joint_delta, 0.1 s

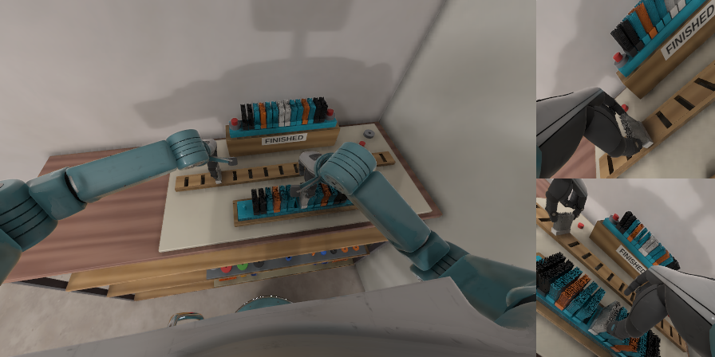R joints 21 24 -32 130 7 -98 40, 425 -159 900, 0 0 -100, 100 0 0, 39, tips 14 10 124, 15 83 125, 6 43 70. L joints 68 27 -84 94 29 -72 74, 547 92 862, 1 0 -100, -100 0 -1, 28, tips 15 -17 124, 15 -77 125, 6 -44 69. Torso joints 325. Base. Camera 132 -11 1370, 56 -9 -82, -15 -99 0

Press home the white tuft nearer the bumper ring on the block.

R536485505446514516484501t501500500i500500500m500500504 L501499501500503498498486t501484497i502516497m500500497
